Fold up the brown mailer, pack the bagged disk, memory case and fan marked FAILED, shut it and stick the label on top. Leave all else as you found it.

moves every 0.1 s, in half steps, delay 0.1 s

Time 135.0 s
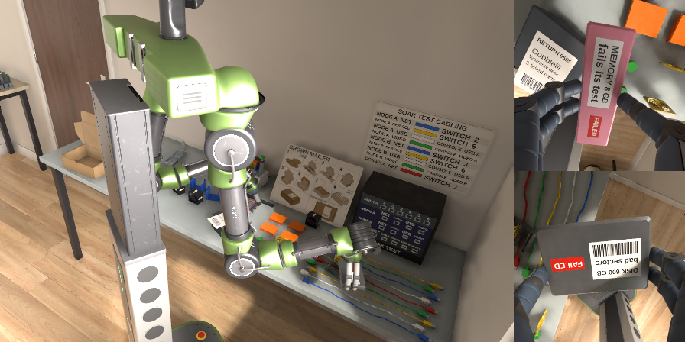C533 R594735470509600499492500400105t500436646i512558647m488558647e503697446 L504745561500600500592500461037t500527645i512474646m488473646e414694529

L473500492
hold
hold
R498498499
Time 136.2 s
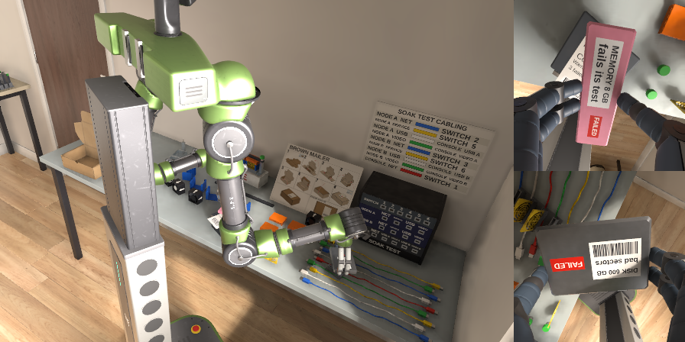C533 R588735493509600500500500400105t500436646i512558647m488558647e499697462 L486745574500600500594500466037t500527645i512474646m488473646e397692532

B498548544
B498553549
B497558554
B496562558
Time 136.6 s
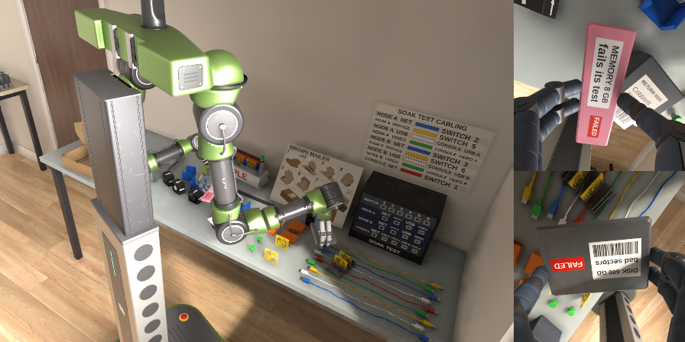C533 R573735530509600501514500401105t500436646i512558647m488558647e490697487 L461745596499600500598500479037t500527645i512474646m488473646e379691542

B495566561
B495569564
B495571566
B495573568
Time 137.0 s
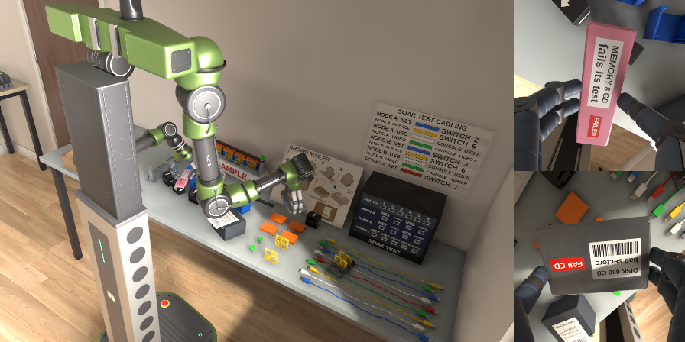C533 R550735569508600502529500404105t500436646i512558647m488558647e477697509 L429745617500600500600500495037t500527645i512474646m488473646e360691550

B494574569
B494575570
B495575569
B495574569
